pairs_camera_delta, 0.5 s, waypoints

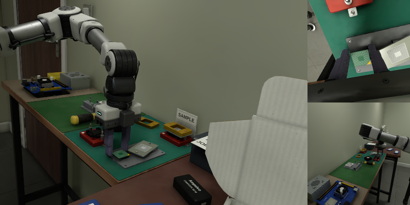R -97 119 706, -9 95 30, 74 -13 65, 38. Camera 359, 9 -95 -30

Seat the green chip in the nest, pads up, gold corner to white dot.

position x=+12 y=+5 z=-12 rotation rx=+0.1 ry=+0.0 rz=+0.0
